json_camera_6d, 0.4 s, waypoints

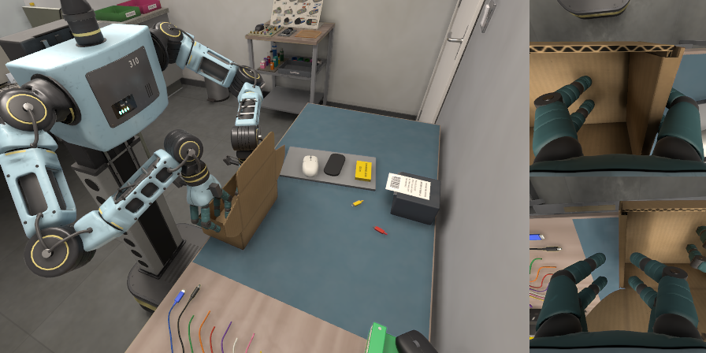R -125 112 731, 23 80 56, 46 -60 66, 30, tips 19 -23 131, 19 23 131, -19 23 131, -19 -23 131. L -34 51 911, 9 70 71, 47 -66 59, 66, tips 18 41 131, 19 -41 131, -19 -42 131, -19 41 131. Base. Camera 1467, -6 -74 -67
{"right": {"position": [-0.125, 0.112, 0.731], "rotation": [-0.856, -0.110, 0.505, 0.464, -0.596, 0.656], "gripper": 0.030, "thumb": [0.019, -0.023, 0.131], "index": [0.019, 0.023, 0.131], "middle": [-0.019, 0.023, 0.131], "ring": [-0.019, -0.023, 0.131]}, "left": {"position": [-0.034, 0.051, 0.911], "rotation": [-0.881, -0.281, 0.382, 0.466, -0.659, 0.591], "gripper": 0.066, "thumb": [0.018, 0.041, 0.131], "index": [0.019, -0.041, 0.131], "middle": [-0.019, -0.042, 0.131], "ring": [-0.019, 0.041, 0.131]}, "base": [0.000, 0.000, 0.000]}

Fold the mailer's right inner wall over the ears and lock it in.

{"right": {"position": [-0.134, 0.126, 0.729], "rotation": [-0.884, -0.272, 0.381, 0.468, -0.551, 0.691], "gripper": 0.031, "thumb": [0.019, -0.023, 0.132], "index": [0.019, 0.024, 0.131], "middle": [-0.019, 0.023, 0.131], "ring": [-0.019, -0.023, 0.131]}, "left": {"position": [-0.027, 0.021, 0.901], "rotation": [-0.872, -0.204, 0.445, 0.464, -0.633, 0.620], "gripper": 0.064, "thumb": [0.018, 0.041, 0.131], "index": [0.019, -0.040, 0.132], "middle": [-0.019, -0.041, 0.131], "ring": [-0.019, 0.041, 0.131]}, "base": [0.000, 0.000, 0.000]}
